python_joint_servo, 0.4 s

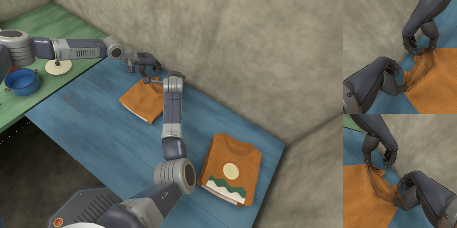R joints -2 54 -49 48 29 -42 13, 680 56 833, 17 10 -98, 87 45 19, 37, tips 15 21 124, 21 73 125, 4 73 125, -13 74 122, -28 75 109. L joints 37 71 -96 58 82 -27 -8, 681 175 833, 17 -10 -98, -87 45 -20, 37, tips 15 -21 125, 21 -73 125, 4 -73 125, -13 -74 121, -28 -76 109. Torso joints 562. Base. Camera 169 -243 1531, 48 25 -84, 60 -79 11
right.servo_j([-0.041, 0.948, -0.849, 0.831, 0.502, -0.741, 0.219])
right.gripper.move(0.037)
right.move_thumb(0.015, 0.021, 0.124)
right.move_index(0.021, 0.073, 0.125)
right.move_middle(0.004, 0.073, 0.125)
right.move_ring(-0.013, 0.074, 0.122)
right.move_little(-0.028, 0.075, 0.109)
left.servo_j([0.647, 1.232, -1.669, 1.020, 1.439, -0.475, -0.132])
left.gripper.move(0.037)
left.move_thumb(0.015, -0.021, 0.125)
left.move_index(0.021, -0.073, 0.125)
left.move_middle(0.004, -0.073, 0.125)
left.move_ring(-0.013, -0.074, 0.121)
left.move_little(-0.028, -0.076, 0.109)
torso.move(0.562)
base.move(0.000, 0.000, 0.000)

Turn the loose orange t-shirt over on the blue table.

right.servo_j([-0.037, 0.902, -0.858, 0.851, 0.358, -0.617, 0.286])
right.move_middle(0.004, 0.074, 0.125)
left.servo_j([0.674, 1.195, -1.694, 1.054, 1.305, -0.328, -0.070])
left.gripper.move(0.038)
left.move_thumb(0.015, -0.020, 0.125)
left.move_index(0.021, -0.073, 0.126)
